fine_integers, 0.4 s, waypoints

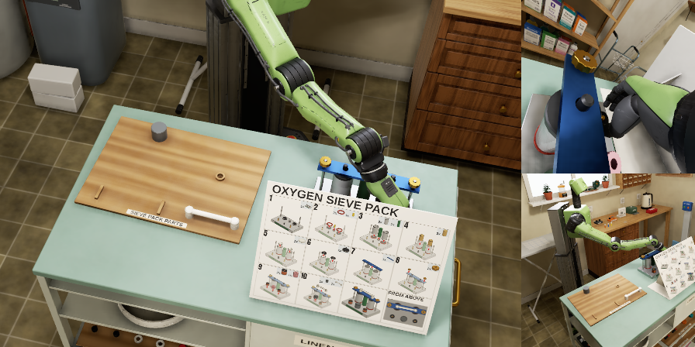R 759 -64 71, 11 -4 -99, 96 27 9, 36, tips 15 21 124, 23 73 126, 7 72 125, -10 40 65. Base. Camera 1485 -874 1500, -54 32 -78, 47 88 4
75924,-6409,7131,18398,24098,465,3649,1507,2090,12434,2337,7268,12560,658,7210,12503,-981,4009,6533,0,0,0

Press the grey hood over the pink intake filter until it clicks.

68910,-7419,17014,18635,24423,326,3657,1525,2074,12435,2360,7288,12494,654,7144,12494,-983,3998,6585,0,0,3
